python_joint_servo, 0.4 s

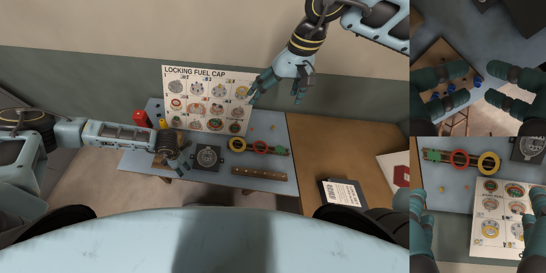R joints 112 54 -95 111 -73 98 147, 428 -205 337, 0 0 -100, 0 100 0, 112, tips 19 -66 131, 19 66 131, -19 66 131, -19 -66 131. L joints 74 41 -113 120 -119 68 -51, 324 119 22, 0 0 -100, -74 -67 0, 15, tips 19 16 109, 19 -16 109, -19 -16 109, -19 16 109. Torso joints 752. Base. Head 0 60. Camera 120 0 635, 50 0 -87, 0 -100 0
right.servo_j([1.961, 0.945, -1.650, 1.932, -1.272, 1.712, 2.570])
right.gripper.move(0.112)
right.move_thumb(0.019, -0.066, 0.131)
right.move_index(0.019, 0.066, 0.131)
right.move_middle(-0.019, 0.066, 0.131)
right.move_ring(-0.019, -0.066, 0.131)
left.servo_j([1.299, 0.714, -1.980, 2.091, -2.074, 1.187, -0.890])
left.gripper.move(0.015)
left.move_thumb(0.019, 0.016, 0.109)
left.move_index(0.019, -0.016, 0.109)
left.move_middle(-0.019, -0.016, 0.109)
left.move_ring(-0.019, 0.016, 0.109)
torso.move(0.752)
base.move(0.000, 0.000, 0.000)
head.move(-0.001, 1.046)

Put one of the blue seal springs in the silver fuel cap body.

left.servo_j([1.273, 0.699, -1.991, 2.058, -2.097, 1.165, -0.891])
left.move_thumb(0.019, 0.015, 0.110)
left.move_ring(-0.019, 0.015, 0.109)
